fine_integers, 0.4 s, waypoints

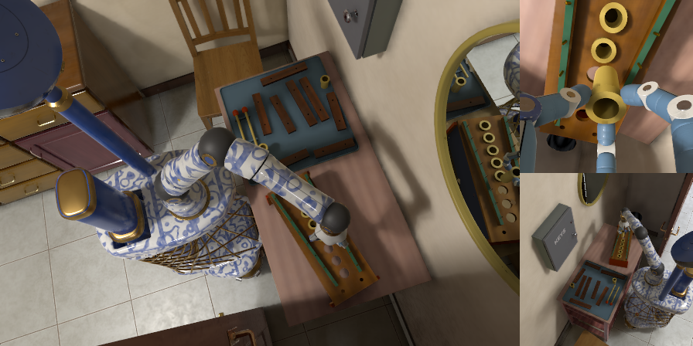R 472 -288 242, 1 -1 -100, 100 0 1, 31, tips 0 -24 146, 20 11 146, -20 12 146. Base. Camera 341 -434 1400, -1 33 -94, 95 -29 -11
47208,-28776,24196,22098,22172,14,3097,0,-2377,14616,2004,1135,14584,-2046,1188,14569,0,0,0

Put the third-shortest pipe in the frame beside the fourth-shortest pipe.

46764,-31036,20576,22133,22071,61,1595,0,-1413,14246,804,535,14084,-946,388,14069,-1,0,1
